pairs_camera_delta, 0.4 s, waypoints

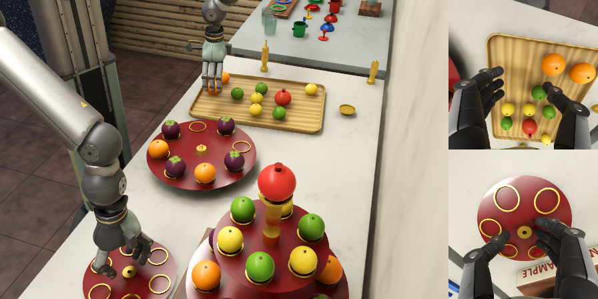R -213 240 877, 0 77 63, 67 -47 58, 43, tips 0 -32 145, 23 29 146, 0 29 146, -23 29 146. L -29 -229 1370, 0 78 62, 18 -61 77, 68, tips 0 43 145, 23 -41 147, 0 -42 147, -23 -41 147. Base. Camera 1585, 0 -78 -63

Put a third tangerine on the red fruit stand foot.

R: position x=+0 y=+0 z=+0 grip=-1 thumb thumb_x=+0 thumb_y=+0 thumb_z=+0 index index_x=+0 index_y=+0 index_z=+0 middle middle_x=+0 middle_y=+0 middle_z=+0 ring ring_x=+0 ring_y=+0 ring_z=+0 | L: position x=-11 y=-16 z=+79 rotation rx=-0.1 ry=-10.6 rz=-8.5 grip=+1 thumb thumb_x=+0 thumb_y=+0 thumb_z=+0 index index_x=+0 index_y=+0 index_z=+0 middle middle_x=+0 middle_y=+0 middle_z=+0 ring ring_x=+0 ring_y=+0 ring_z=+0 | base forward=+0 left=+0 turn_left=+0.0
